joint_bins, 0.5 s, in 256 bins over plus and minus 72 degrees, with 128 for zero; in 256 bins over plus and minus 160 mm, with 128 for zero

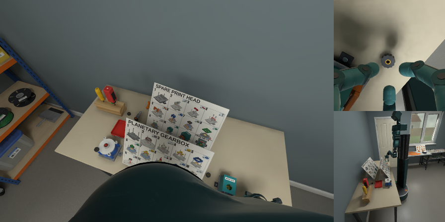R joints 108 7 93 39 -91 105, 35 -359 57, 0 1 -100, -87 49 0, 33, tips 0 -25 152, 21 12 152, -21 12 152. Torso joints 828. Base. Camera 100 -17 861, 55 -13 -82, -23 -97 0

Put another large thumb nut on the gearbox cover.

127 129 119 128 134 124 57 128 128 128 128 128 128 128 128 128 128 128 128 128
